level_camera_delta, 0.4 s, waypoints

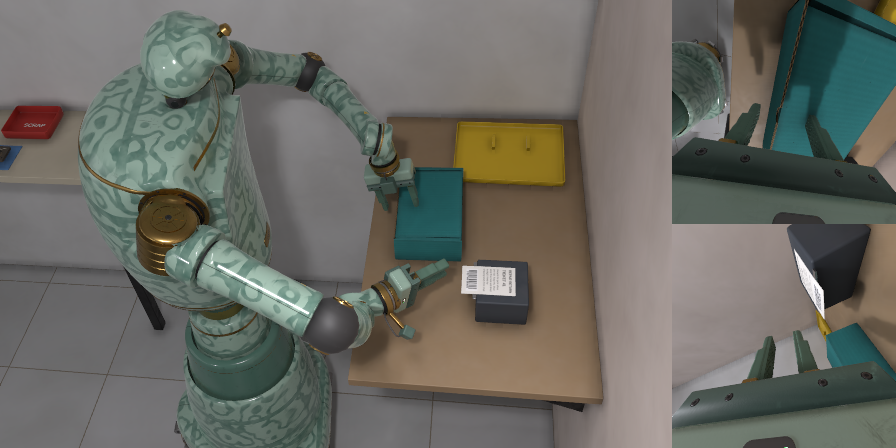R 92 1276 999, 87 3 49, -13 97 18, 26. L 19 1347 1265, 22 98 -3, 97 -22 -12, 64. Base. Camera 1424, -8 74 67, 99 10 0

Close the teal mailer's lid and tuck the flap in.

R499534479482489494500 L500502500500500501499 B500499501
